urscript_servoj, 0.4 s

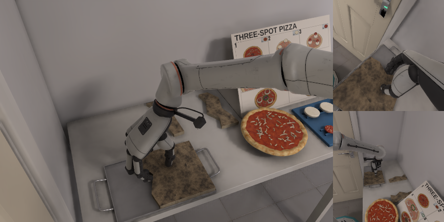R joints 15 26 92 12 67 -100, 640 -62 36, -15 -13 -98, 60 78 -19, 48, tips 22 31 177, 34 100 178, 9 101 178, -14 58 90, -31 56 81. Torso joints 442. Base. Camera 403 384 726, 31 -67 -68, -91 -41 -1
servoj([0.2579, 0.4508, 1.6036, 0.2010, 1.1631, -1.7390])
rq_move(165)
set_thumb([0.022, 0.031, 0.177])
set_index([0.034, 0.100, 0.178])
set_middle([0.009, 0.101, 0.178])
set_ring([-0.014, 0.058, 0.090])
set_little([-0.031, 0.056, 0.081])
set_torso([0.442])
set_base([0.000, 0.000, 0.0000])

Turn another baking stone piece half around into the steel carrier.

servoj([0.2621, 0.4176, 1.6013, 0.1816, 1.1644, -1.6649])
rq_move(122)
set_thumb([0.021, 0.019, 0.177])
set_index([0.033, 0.113, 0.178])
set_middle([0.009, 0.114, 0.178])
set_ring([-0.014, 0.058, 0.093])
set_little([-0.030, 0.056, 0.083])
set_base([0.000, 0.000, 0.0001])
